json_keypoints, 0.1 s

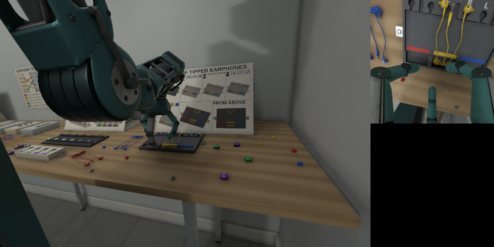R 114 400 47, -8 6 -99, 76 -64 -10, 63, tips 0 -39 146, 35 20 147, -35 20 146. Base. Camera 216 -126 255, -1 96 -30, 100 -2 -10
{"arm": {"points": [123.5, 392.8, 166.6, 81.8, 426.3, 51.4, 145.2, 373.6, 43.0], "thumb": [0.0, -38.8, 146.3], "index": [34.6, 20.0, 146.5], "middle": [-35.0, 20.2, 146.4]}, "base": [0.0, 0.0, 0.000]}

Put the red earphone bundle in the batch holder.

{"arm": {"points": [86.7, 387.7, 183.2, 39.8, 417.4, 69.1, 117.7, 391.3, 60.2], "thumb": [0.0, -38.8, 146.4], "index": [34.6, 19.8, 146.8], "middle": [-34.8, 20.4, 146.9]}}
